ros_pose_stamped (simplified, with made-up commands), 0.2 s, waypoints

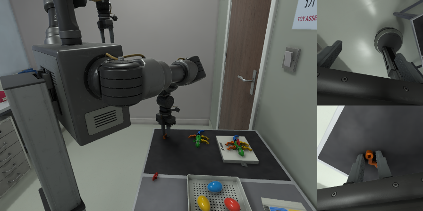R 472 19 19, 0 0 -100, 8 -100 0, 25. L 409 470 531, 0 0 -100, 0 -100 0, 110. Base. Camera -149 -655 590, 60 70 -39, 75 -66 -4
right_pose: {position: {x: 0.4722, y: 0.0192, z: 0.0193}, orientation: {x: -0.999, y: -0.039, z: 0.002, w: 0.001}}
right_gripper: {position: 0.0246}
left_pose: {position: {x: 0.4094, y: 0.4698, z: 0.5314}, orientation: {x: 1.000, y: 0.000, z: 0.000, w: 0.000}}
left_gripper: {position: 0.1100}
base: {forward: 0.0000, left: 0.0000, turn_left: 0.000}

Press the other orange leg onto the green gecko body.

right_pose: {position: {x: 0.4725, y: 0.0195, z: 0.0142}, orientation: {x: -0.999, y: -0.039, z: 0.001, w: 0.002}}
right_gripper: {position: 0.0000}
left_pose: {position: {x: 0.4091, y: 0.4694, z: 0.5315}, orientation: {x: 1.000, y: 0.000, z: 0.000, w: 0.000}}
